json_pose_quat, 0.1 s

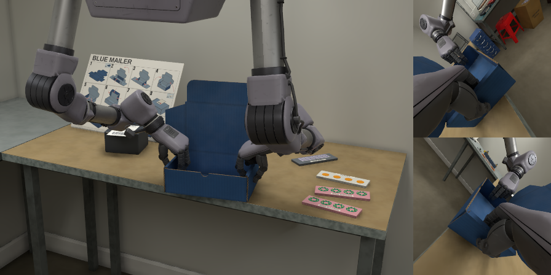R 275 -128 845, 20 6 -98, -12 99 4, 4, tips 14 38 122, 21 56 123, 5 57 122, -12 43 57, -28 40 51. L 245 94 836, 20 -2 -98, -3 100 -3, 4, tips 16 -32 124, 21 -52 124, 5 -49 124, -12 -43 54, -28 -40 51. Base. Camera -983 -604 1415, 85 42 -32, 44 -90 1
{"right": {"position": [0.275, -0.128, 0.845], "rotation": [0.101, -0.059, 0.993, 0.026], "gripper": 0.004, "thumb": [0.014, 0.038, 0.122], "index": [0.021, 0.056, 0.123], "middle": [0.005, 0.057, 0.122], "ring": [-0.012, 0.043, 0.057], "little": [-0.028, 0.040, 0.051]}, "left": {"position": [0.245, 0.094, 0.836], "rotation": [0.101, -0.016, 0.995, -0.012], "gripper": 0.004, "thumb": [0.016, -0.032, 0.124], "index": [0.021, -0.052, 0.124], "middle": [0.005, -0.049, 0.124], "ring": [-0.012, -0.043, 0.054], "little": [-0.028, -0.040, 0.051]}, "base": [0.000, 0.000, 0.000]}

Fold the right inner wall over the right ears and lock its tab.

{"right": {"position": [0.275, -0.127, 0.846], "rotation": [0.100, -0.062, 0.990, 0.073], "gripper": 0.000, "thumb": [0.019, 0.071, 0.105], "index": [0.021, 0.045, 0.118], "middle": [0.005, 0.045, 0.117], "ring": [-0.012, 0.043, 0.056], "little": [-0.027, 0.040, 0.051]}, "left": {"position": [0.243, 0.094, 0.829], "rotation": [0.096, -0.016, 0.995, -0.012], "gripper": 0.000, "thumb": [0.017, -0.048, 0.119], "index": [0.021, -0.048, 0.122], "middle": [0.005, -0.043, 0.120], "ring": [-0.012, -0.042, 0.056]}}
